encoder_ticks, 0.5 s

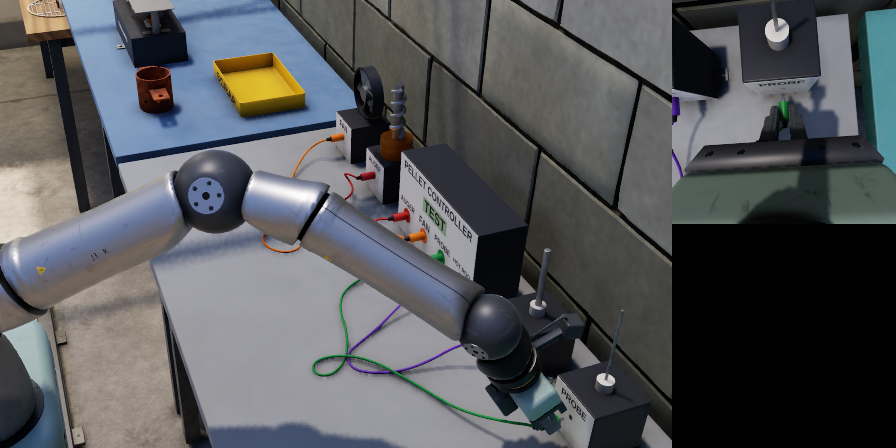R joints 11 58 -30 64 56 45 -57, 750 -291 56, 49 0 -87, 0 -100 0, 13. Torso joints 472. Base. Camera 184 -965 925, 30 77 -56, 93 -36 1
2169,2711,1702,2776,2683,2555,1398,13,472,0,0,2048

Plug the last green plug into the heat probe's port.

2178,2746,1701,2706,2677,2574,1434,0,472,0,0,2048
